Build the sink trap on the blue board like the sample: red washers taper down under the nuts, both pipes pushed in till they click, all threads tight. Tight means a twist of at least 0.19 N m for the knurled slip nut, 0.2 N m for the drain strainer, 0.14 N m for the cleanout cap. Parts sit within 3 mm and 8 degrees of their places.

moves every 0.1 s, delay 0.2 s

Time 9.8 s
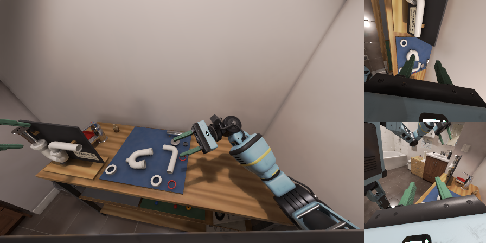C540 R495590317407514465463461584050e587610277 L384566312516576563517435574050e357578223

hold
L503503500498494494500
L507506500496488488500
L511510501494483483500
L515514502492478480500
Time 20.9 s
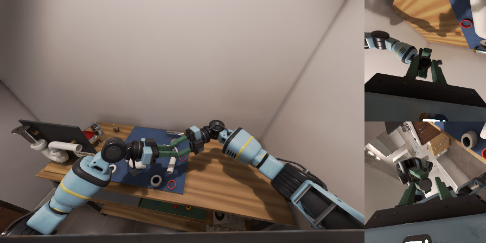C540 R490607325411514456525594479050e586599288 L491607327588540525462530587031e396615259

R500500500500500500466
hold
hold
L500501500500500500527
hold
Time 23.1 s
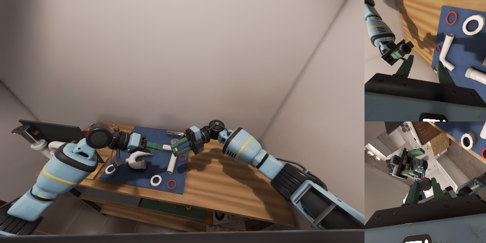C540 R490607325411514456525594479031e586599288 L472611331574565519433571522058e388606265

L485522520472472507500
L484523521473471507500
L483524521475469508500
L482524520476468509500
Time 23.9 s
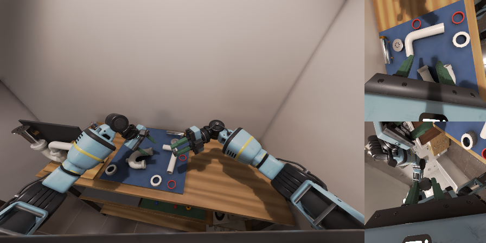C540 R490607325411514456525594479031e586599288 L458631348544589508454531417058e399602279

L480516511488473509500
L483512509491478508500
L486509507493482506500
L490507505496487504500
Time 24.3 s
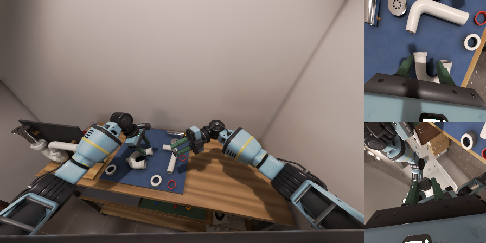C540 R490607325411514456525594479031e586599288 L449639355529596503493505400058e404600283

hold
L499500500500499501500
hold
L500500500
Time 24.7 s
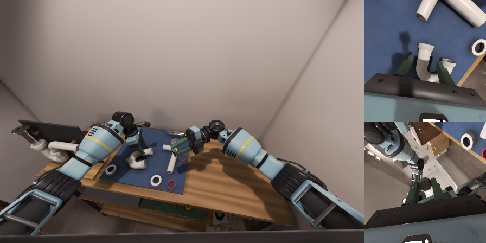C540 R490607325411514456525594479031e586599288 L444642357522597501513498401058e406599285

hold
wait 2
L497508500
L494516501
L494519501500499500500
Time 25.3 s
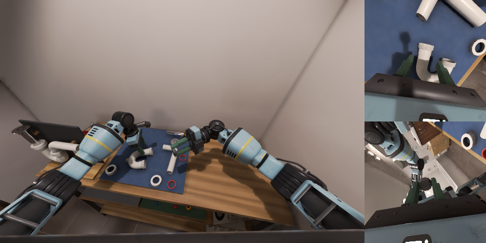C540 R490607325411514456525594479031e586599288 L444642357522598501513498401058e406599285

L497517501
L500516501
L501514500
L501511500
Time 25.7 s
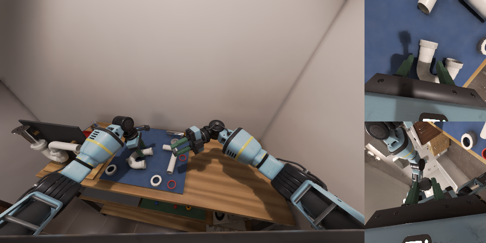C540 R490607325411514456525594479031e586599288 L442649357522598501513498401058e406601284

L501508500
L501505500
hold
hold
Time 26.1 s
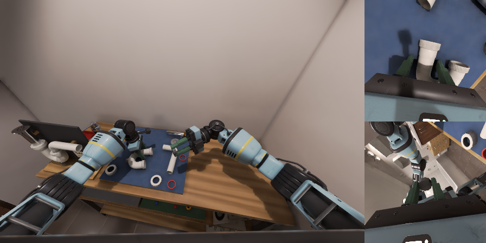C540 R490607325411514456525594479031e586599288 L442654357522598501513498401058e407602283

hold
L500500500500500500460
L500500500500500500460
L500500500500500500460
L500499500500500500460
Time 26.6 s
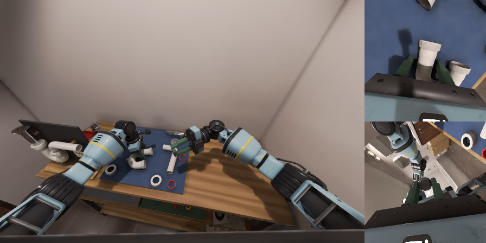C540 R490607325411514456525594479031e586599288 L442654357522598501513498401051e408602283

L500499500500500500490
L500500500500500500490
L500500500500500500490
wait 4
L499489500
L499477500
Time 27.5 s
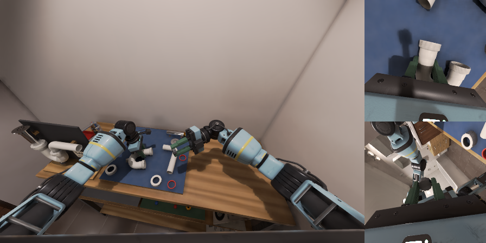C540 R490607325411514456525594479031e586599288 L443654357522598501513498401035e407602283

R500500500502500500500 L500466500501503500500
R501501501506499501500 L503464499502508499500
R502501504517496503500 L508469497507521498500e489491502
R502501507527494504500 L513478494513534497500e487494497
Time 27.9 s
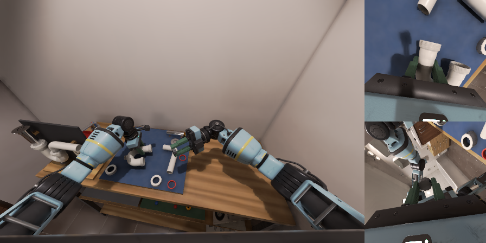C540 R490607325411514457525595480031e586599288 L443646357522598502512499401035e406600284

R503501510531492505500 L518486491515540498500e488499494
R505500511532491505500 L522489489517541498500
R505502513532490505500 L526492487517542499500
R505499515532488505500 L528491486518541500500
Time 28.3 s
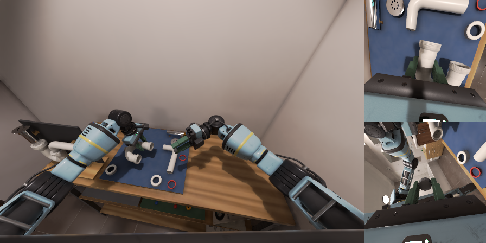C540 R491607328414525456520597516031e585596291 L448635355527596507468516406035e401598283

R505500516531487505500 L529494485519540501500
R506500517530486505500 L529496484520540501500
R506499517530484505500 L530496484521540502500
R506499517530483505500 L532496484522540503500
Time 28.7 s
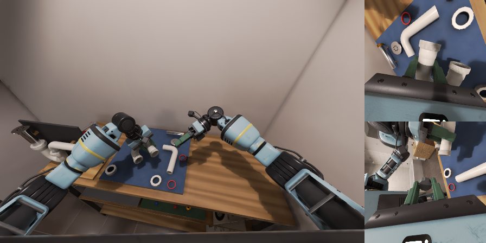C540 R494607334419540456506579561031e582591295 L460632349533593514421536450035e398599280

R506500517529483505500 L531497484522538504500
R507499518528482504500 L530498483522538505500
R506498518527481504500 L529499484523536505500
R505499516524481504500 L527499486522534505500
